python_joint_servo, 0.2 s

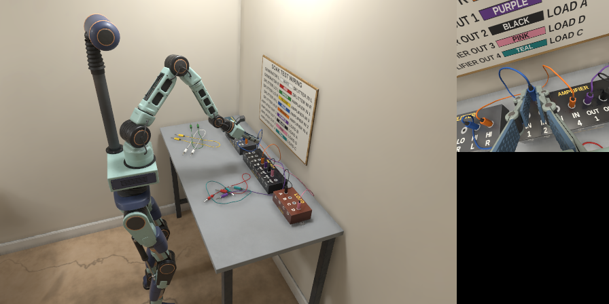R joints -26 39 -15 119 7 -30 9, 664 109 169, 81 5 -58, 5 -100 -1, 14. Torso joints 441. Base. Camera 41 -1360 1098, 25 80 -54, 95 -30 0
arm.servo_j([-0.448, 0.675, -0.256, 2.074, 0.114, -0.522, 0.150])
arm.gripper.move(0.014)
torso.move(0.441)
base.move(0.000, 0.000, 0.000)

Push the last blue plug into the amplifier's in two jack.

arm.servo_j([-0.441, 0.744, -0.242, 2.073, 0.120, -0.587, 0.163])
arm.gripper.move(0.000)
